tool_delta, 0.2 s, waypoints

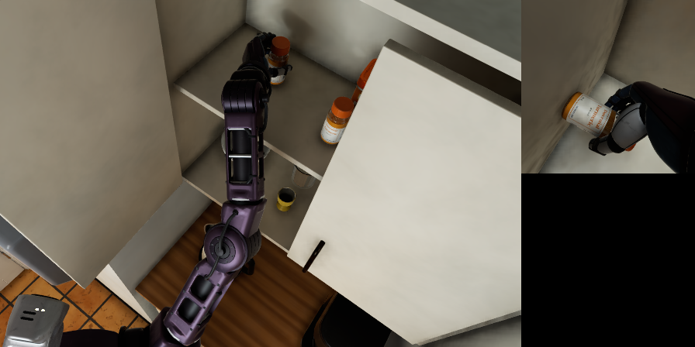R 92 584 633, 76 31 57, -60 0 80, 49, tips 13 8 105, 18 70 106, 3 69 105, -11 70 102, -23 66 93. Camera 2359, 8 86 51, 100 -9 0

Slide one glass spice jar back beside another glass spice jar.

R500500500500500500481t500510500i500489500m500490500r500489500l500494499
